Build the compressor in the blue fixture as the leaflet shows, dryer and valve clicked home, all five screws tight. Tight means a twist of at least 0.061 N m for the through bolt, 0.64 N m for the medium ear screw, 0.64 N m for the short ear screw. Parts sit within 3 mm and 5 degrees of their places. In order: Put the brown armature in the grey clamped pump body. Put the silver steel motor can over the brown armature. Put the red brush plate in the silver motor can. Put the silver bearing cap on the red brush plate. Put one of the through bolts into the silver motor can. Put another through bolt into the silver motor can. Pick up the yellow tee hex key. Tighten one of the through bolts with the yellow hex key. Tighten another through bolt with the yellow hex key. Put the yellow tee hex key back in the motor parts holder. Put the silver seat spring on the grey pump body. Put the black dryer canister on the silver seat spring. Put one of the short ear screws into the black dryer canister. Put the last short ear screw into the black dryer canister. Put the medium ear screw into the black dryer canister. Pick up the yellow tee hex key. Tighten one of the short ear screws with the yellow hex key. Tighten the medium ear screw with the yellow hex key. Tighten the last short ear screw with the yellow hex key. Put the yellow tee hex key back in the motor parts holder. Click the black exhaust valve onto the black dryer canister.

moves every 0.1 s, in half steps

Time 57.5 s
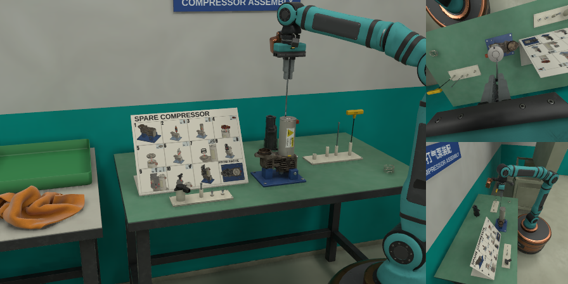C519 R573584664499600500404499472007

R502504499
hold
hold
R501518498
R501540498
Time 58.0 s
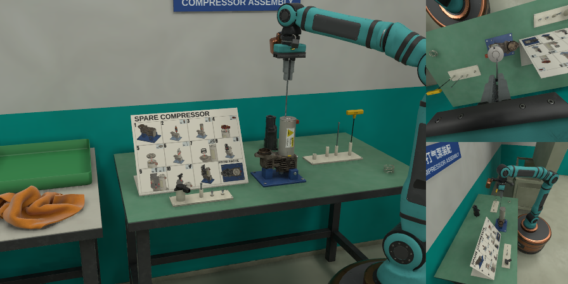C519 R573584664499600500404499472007

R501562498
R502572499
R502578499
R502580499
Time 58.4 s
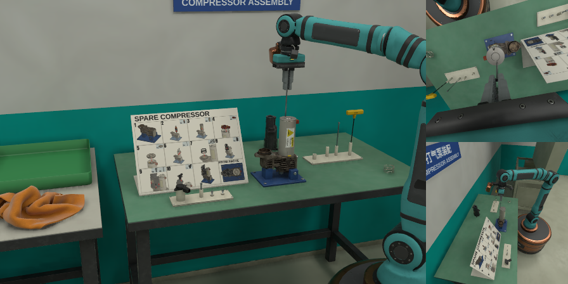C519 R573595664500600500404500472007

R501580498
R501580498
R501580498
R502578499
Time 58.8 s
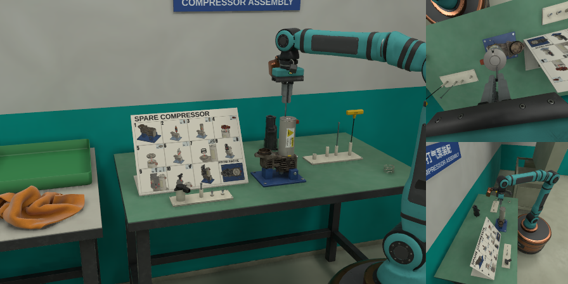C519 R573606664500600500404500472007

R502568499
R502554499
R502538499
R502526499
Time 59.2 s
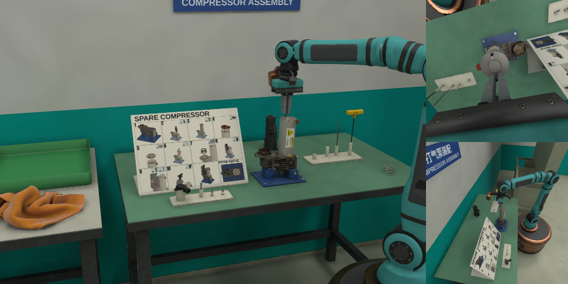C519 R573618664500600500404500472007

R502514499
hold
hold
hold
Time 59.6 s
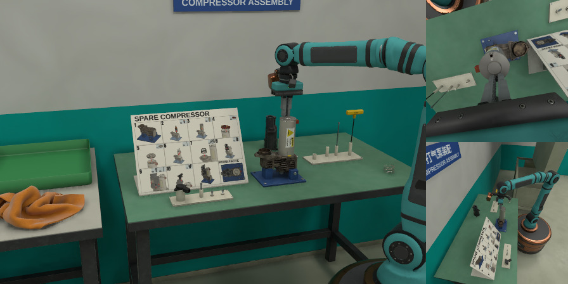C519 R573619664499600500404499472007

R502498499500500500514
R502498499500500500512
hold
hold
hold
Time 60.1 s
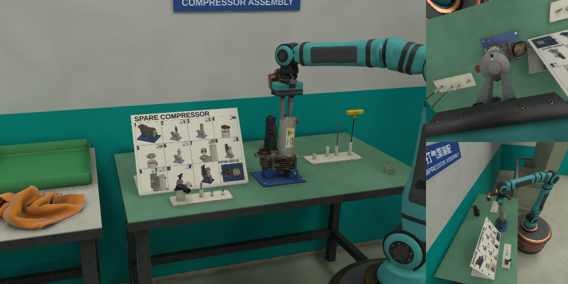C519 R573620664499600500404499472019

hold
R502480499
R501466502
R496456513
R494456529500498500500
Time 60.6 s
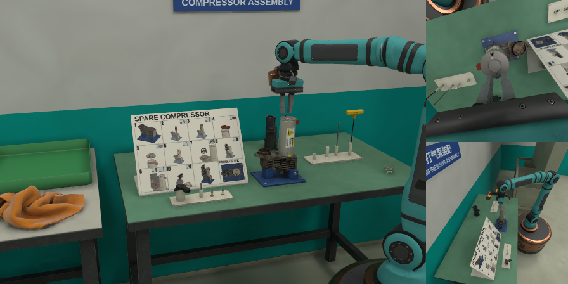C519 R573616665499600500404499472019

R501460561500494500500
R520464589500488500503
R546476610500482500500
R569486619500478500500
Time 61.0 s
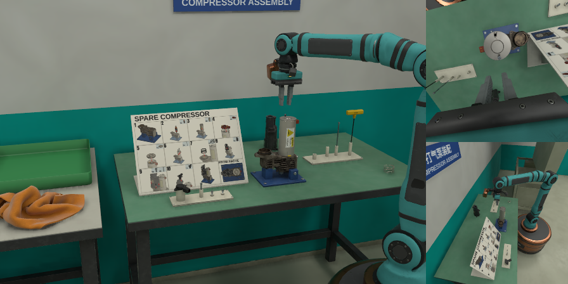C519 R574611676499600500406499467022

R589500616501474498500
R601508611501474498500
R610516605503474499500
R615522600503474499500
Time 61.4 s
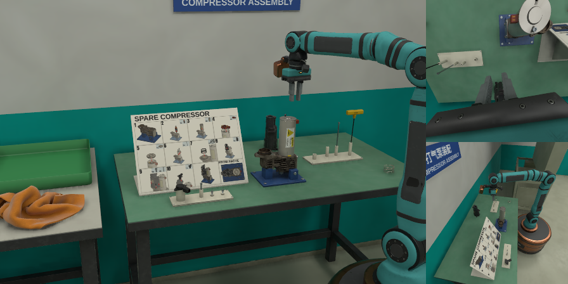C519 R588611694500600499411499455022

R619528592503474499500
R622532585501474498500
R625538579501474498500
R629542573500474500500
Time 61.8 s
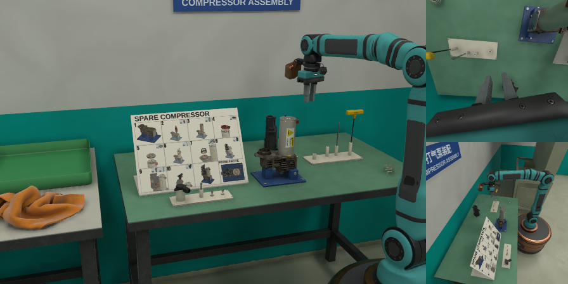C519 R606616708500600500418499443022

R631548564501474498500
R633552552501474498500
R632558534501478498500
R626562516501480498500
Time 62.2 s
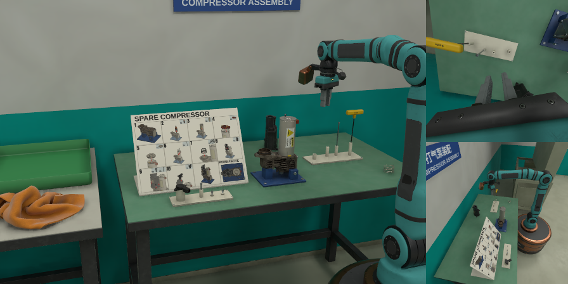C519 R626624717499600500426499432022

R602558496501486499500
R575548483
R542532480
hold
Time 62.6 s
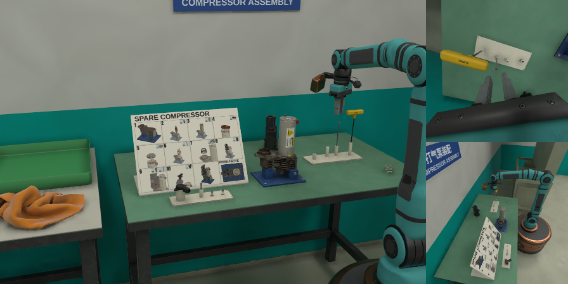C519 R639632716500600500431500428022

hold
hold
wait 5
R499496496
hold
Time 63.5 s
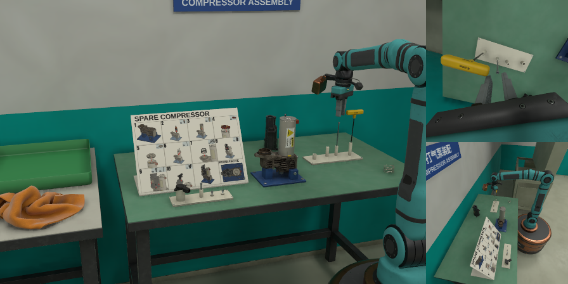C519 R640633715500600500431500428022

hold
R499512499
R499526499
R499540499
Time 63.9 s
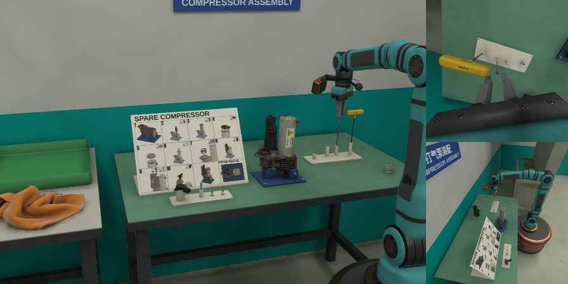C519 R640634715500600500431500428022

R500542497
R500538497
R500530497
hold
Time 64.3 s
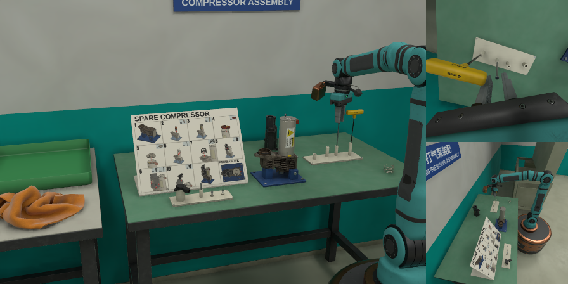C519 R640641715500600500431500428022

R500510497
hold
hold
hold
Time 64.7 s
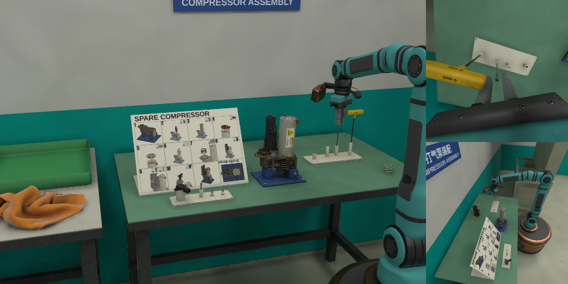C519 R640642715500600500431500428022

hold
R500496497500498500478
hold
hold
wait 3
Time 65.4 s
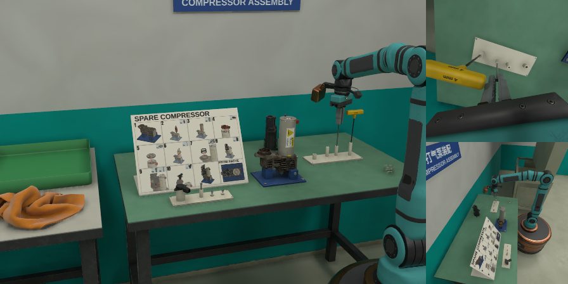C519 R640642715500600500431500427007

R499482499
R499464499
R499438499
R499420496
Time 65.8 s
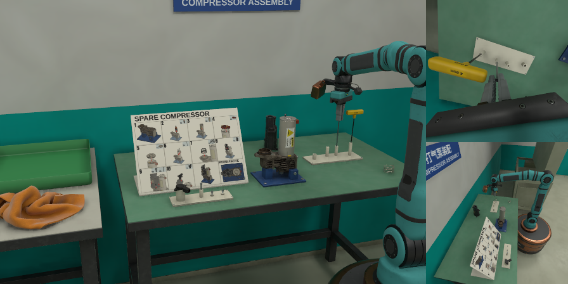C519 R640637715500600500431500427007

R493408490500502500500
R482404478500506500500
R461402459500510500500
R442400442500514500500
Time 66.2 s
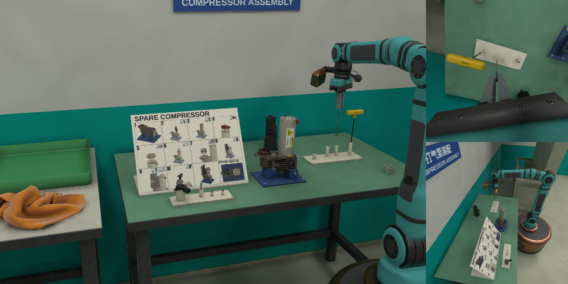C519 R636623712500600500429500430007

R427398426500518500500
R418400418499518501500
R415404413499520501500
R412408409499520502500
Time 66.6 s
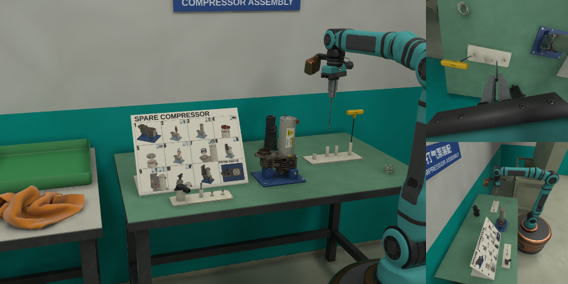C519 R624608700500600500422500437007

R410410409499522502500
R408414407499522502500
R408416406499522502500
R406420405499522502500
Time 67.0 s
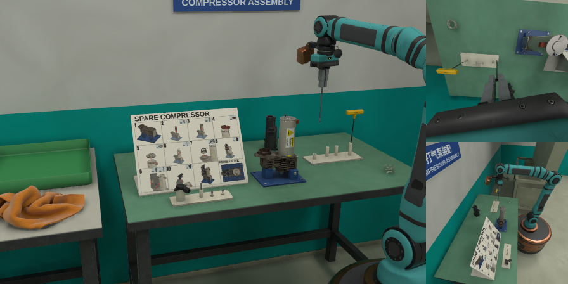C519 R610595686500600500416500446007

R405422404499522502500
R404424401499522502500
R403428400499524502500
R402432400499524502500
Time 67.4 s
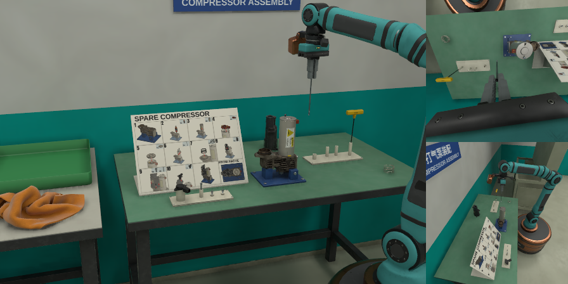C519 R595583671500600500410500457007

R400438399499524502500
R402446401497524501500
R411466411497520501500
R427488427497516501500
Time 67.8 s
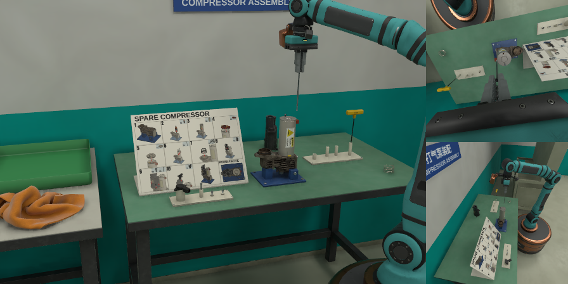C519 R581576657500600500405500468007

R451514451498512499500
R474530470
R490528486
hold
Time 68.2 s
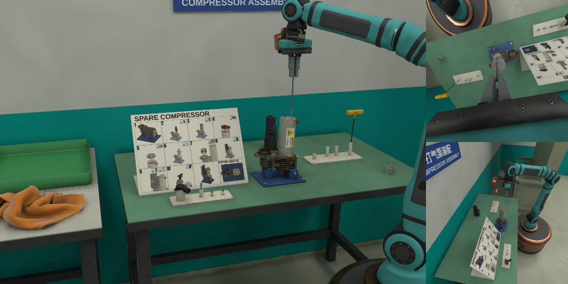C519 R576580652500600499404500472007

hold
hold
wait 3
R504498499
hold
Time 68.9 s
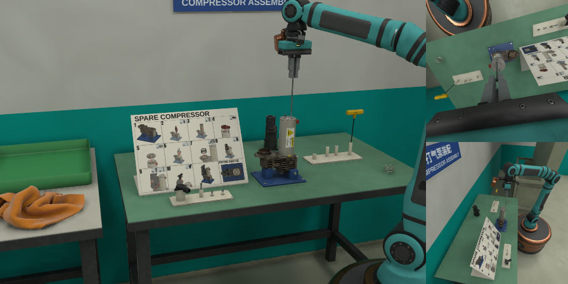C519 R576580652500600499404500472007

hold
R504504499501500502500
R504512499
R504516499
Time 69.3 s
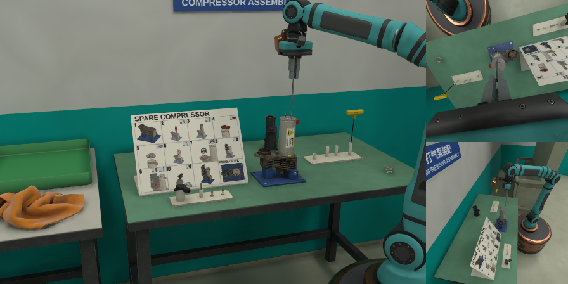C519 R576581652499600500404499472007

R502516499
R502514501
R501514498
R502510499
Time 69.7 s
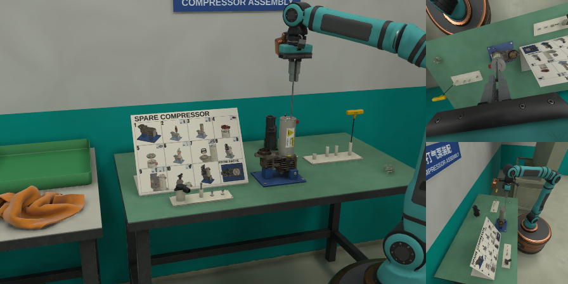C519 R576584653499600500404499472007

hold
hold
hold
R501518498
R501540498
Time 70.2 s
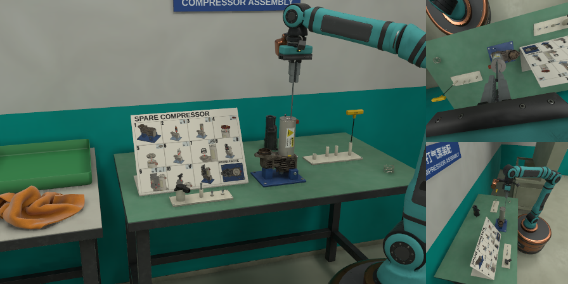C519 R576584653499600500404499472007

R501562498
R502572499
R502576499
R503580497
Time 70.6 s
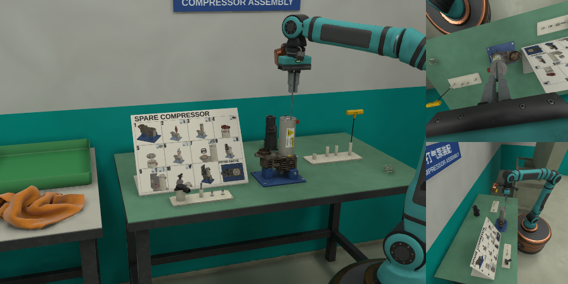C519 R576595653499600500404499472007

R503580497
R503580497
R502580499
R501578498
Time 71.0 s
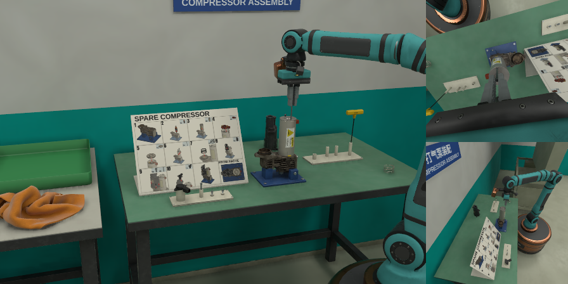C519 R576608652499600500404499472007

R501568498
R502556499
R502538499
R502526499
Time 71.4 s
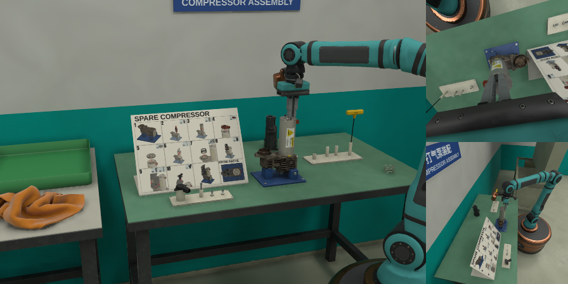C519 R576618652499600500404499472007

R502514499
hold
hold
hold
hold
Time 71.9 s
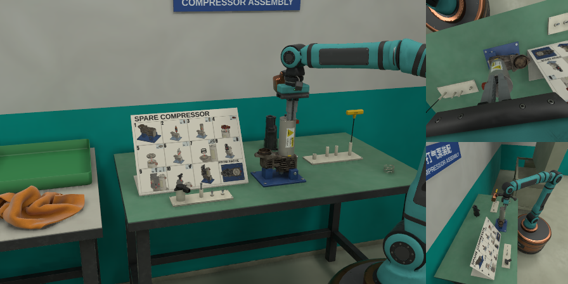C519 R576619652499600500404499472007

R504498499500500500515
R504498499500500500511
hold
hold
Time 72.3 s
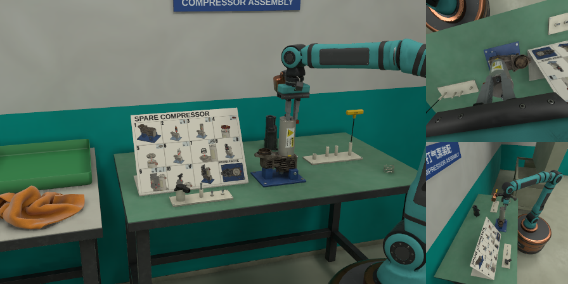C519 R576619652499600500404499472018

hold
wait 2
R501480498
R502464499
R512448508500506500500
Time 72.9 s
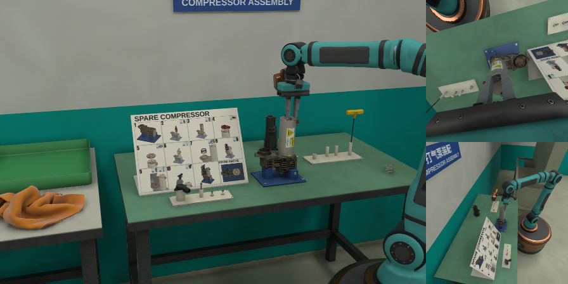C519 R576618652499600500404499472018

R526444518500514500500
R551448540500528500500
R576456557501542498521
R596466573500552498500
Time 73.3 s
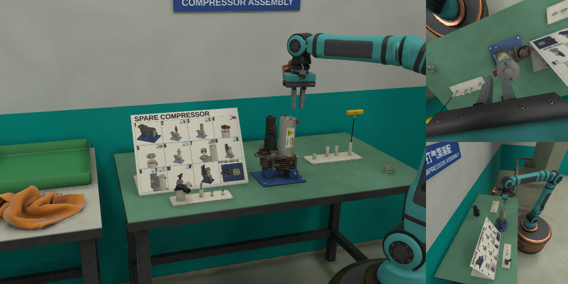C519 R584609658499600500401499487028

R606474581500558498500
R610482585500562500500
R612488586502564500500
R614492587502564498500
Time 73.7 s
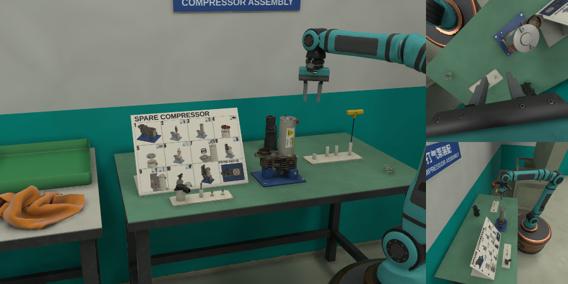C519 R600607671499600500402499519039

R614496588502564498500
R614500590501562498500
R614502589501562497500
R616506588501562497500
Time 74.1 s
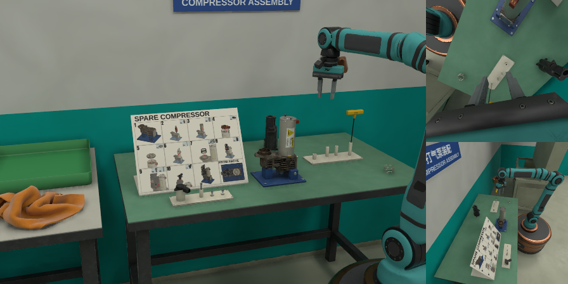C519 R617607685499600500414499550039

R615508586501564497500
R614512586501564497500
R612516588502564499500
R612520588501562499500
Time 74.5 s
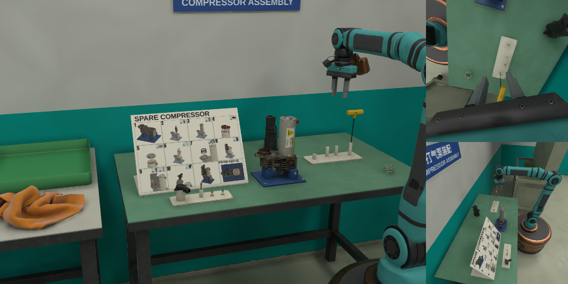C519 R632608697500600500432500573039

R611526587501562499500
R608534583498560499500
R602540577498556499500
R580544562501546498500
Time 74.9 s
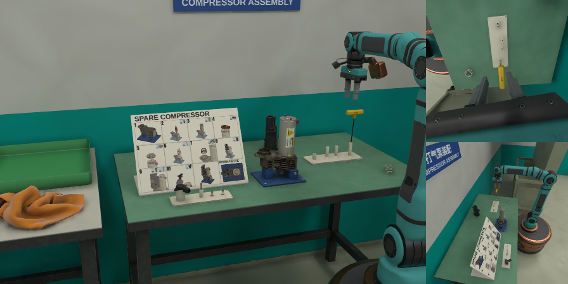C519 R650614712499600499462500592039

R557544544501532498500
R532532523
R516518509501508498500
R506506502
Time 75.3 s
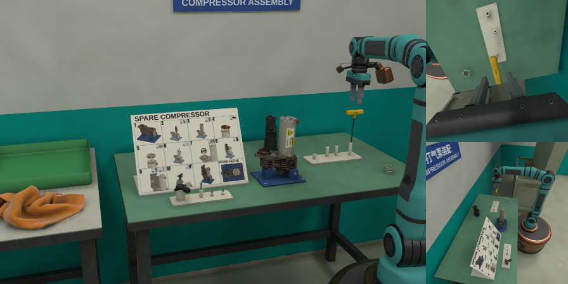C519 R656619716500600500472500596039

hold
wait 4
R499498498
R497498497
hold
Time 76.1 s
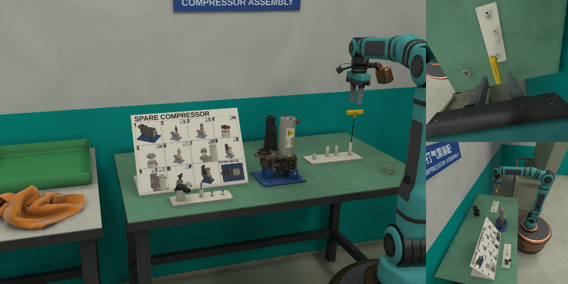C519 R656619716500600500472500596039

hold
hold
hold
R502516494502502501500
R502538492504502501500
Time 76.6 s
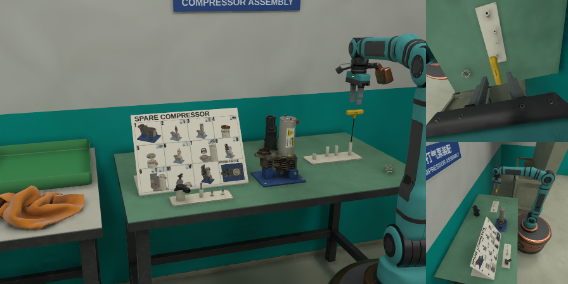C519 R655620716500600500472500596039

R502560492
R500568494
R499562496
R499550498
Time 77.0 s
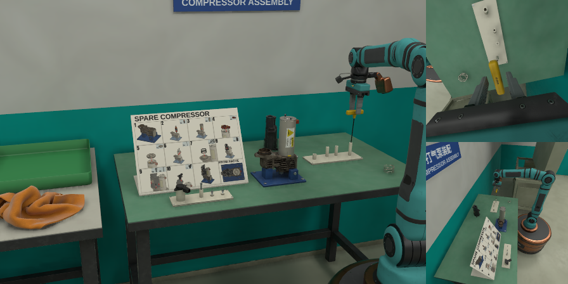C519 R656630715500600501473499596039

R501530498
hold
hold
hold
hold
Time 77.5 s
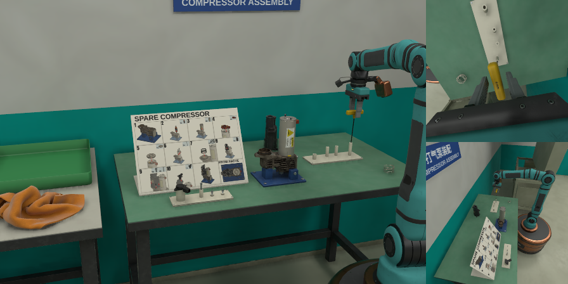C519 R656633715500600501473499596039

R499498498500500500461
hold
hold
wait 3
R501482498
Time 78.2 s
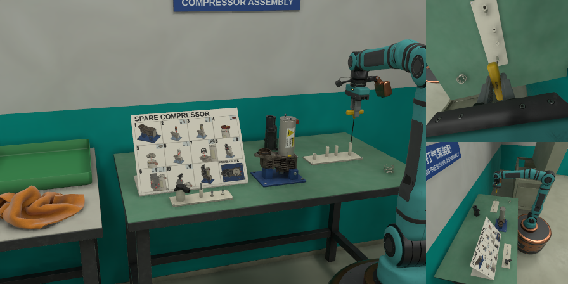C519 R656633715500600501473499596017

R501466498
R501438498
R499418498
R499400498
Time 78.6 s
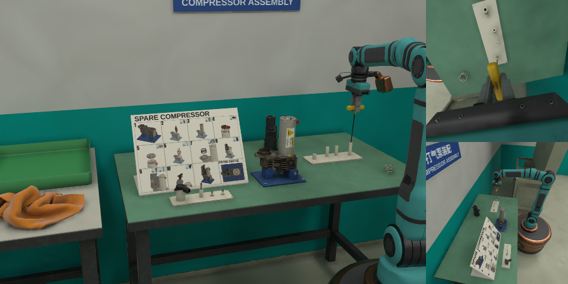C519 R656627715500600501473499596017

R499394498
R501402498
R501420498
R501446498
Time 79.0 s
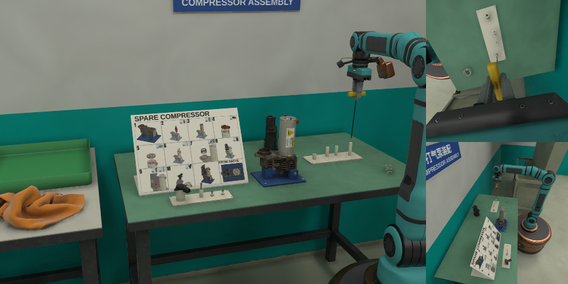C519 R656612715500600502473498596017

hold
hold
hold
hold
